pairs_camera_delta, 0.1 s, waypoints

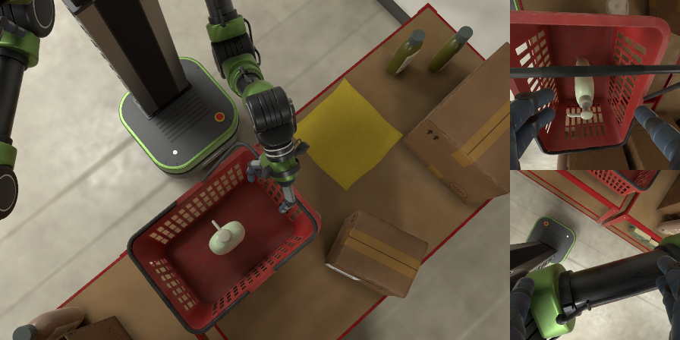R -455 -190 803, 10 35 93, -22 92 -32, 126, tips 0 -75 146, 12 74 147, -12 74 147. L 33 48 1021, -16 51 85, 61 73 -32, 85, tips 0 52 146, 12 -51 147, -12 -51 147. Camera 1358, 0 -21 -98

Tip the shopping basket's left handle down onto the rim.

R: position x=-1 y=+1 z=+0 | L: position x=+4 y=-3 z=+8 rotation rx=+0.1 ry=+0.1 rz=+0.0 grip=+1 thumb thumb_x=+0 thumb_y=+0 thumb_z=+0 index index_x=+0 index_y=+0 index_z=+0 middle middle_x=+0 middle_y=+0 middle_z=+0
